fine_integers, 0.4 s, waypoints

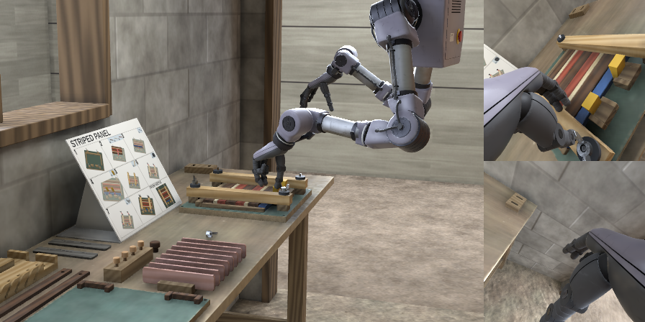R 480 -339 237, 0 0 -100, 100 0 0, 96, tips 15 -12 123, 26 105 124, 5 106 125, -16 106 122, -40 102 103. L 355 327 93, -1 0 -100, -97 26 1, 38, tips 12 -21 124, 23 -73 125, 5 -73 125, -11 -40 66, -27 -38 59. Base. Camera -558 2257 597, 45 -87 -20, -89 -46 1
47991,-33897,23678,22211,22208,-1,9600,1502,-1209,12305,2592,10545,12443,500,10635,12531,-1610,10622,12173,-3973,10204,10317,35464,32721,9345,19066,-24890,-78,3755,1182,-2062,12401,2285,-7327,12522,500,-7308,12531,-1131,-4010,6565,-2709,-3782,5908,0,0,0

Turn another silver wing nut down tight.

47967,-33942,23684,22214,22214,-4,9600,1499,-1201,12307,2591,10539,12445,500,10631,12533,-1610,10615,12175,-3972,10200,10320,32893,31070,9313,20807,-23484,-43,3370,1570,-2445,12399,2259,-7295,12524,500,-7213,12529,-1149,-4008,6575,-2737,-3775,5917,-3,-5,0
